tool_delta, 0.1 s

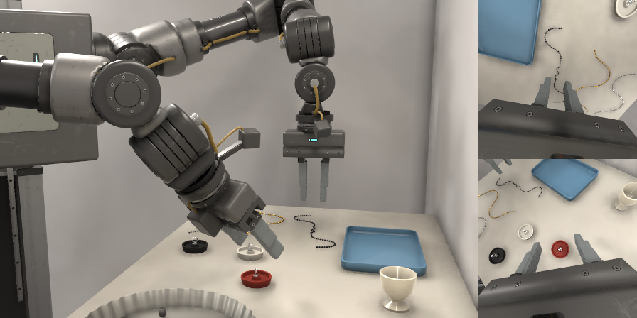R 22 236 692, 51 74 43, 65 0 -76, 65. L 139 226 936, 0 100 0, -98 0 22, 26. Camera 298, 0 17 99, 100 1 0

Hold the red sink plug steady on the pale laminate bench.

R495500505 L499500508
